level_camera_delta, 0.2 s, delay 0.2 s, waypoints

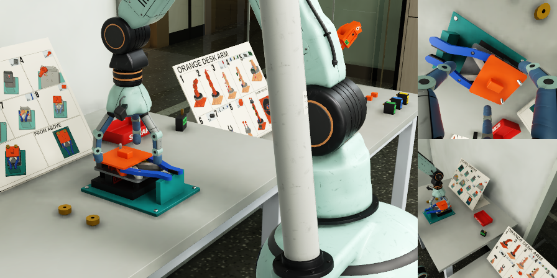R -160 505 1259, 0 100 1, -83 -1 56, 123, tips 0 -69 146, 60 35 146, -60 35 147. Base. Camera 1443, 0 35 94, 100 -1 0

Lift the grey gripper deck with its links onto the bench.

R500533499500500500499t500500500i500500500m500500500 B500500500
